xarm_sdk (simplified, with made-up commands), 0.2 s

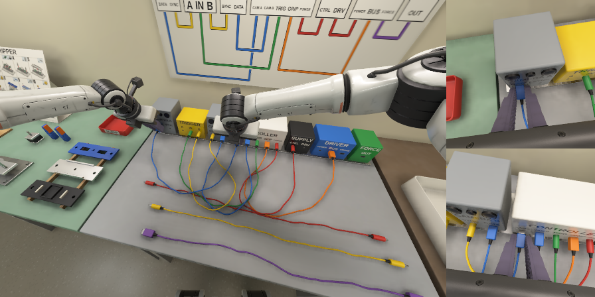R 590 -53 53, 49 -11 -87, -21 -98 0, 17. L 667 268 50, 49 -11 -87, -21 -98 1, 17. Base. Head 0 48. Camera 149 0 499, 67 0 -74, 0 -100 0
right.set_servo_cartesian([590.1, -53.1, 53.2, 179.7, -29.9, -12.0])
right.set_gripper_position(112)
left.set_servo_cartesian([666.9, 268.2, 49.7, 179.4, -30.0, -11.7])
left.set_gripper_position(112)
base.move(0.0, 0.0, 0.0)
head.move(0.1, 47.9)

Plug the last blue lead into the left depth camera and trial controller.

right.set_servo_cartesian([595.0, -54.1, 53.2, 179.7, -29.9, -12.0])
right.set_gripper_position(2)
left.set_servo_cartesian([667.7, 268.3, 49.7, 179.4, -30.2, -11.7])
left.set_gripper_position(0)
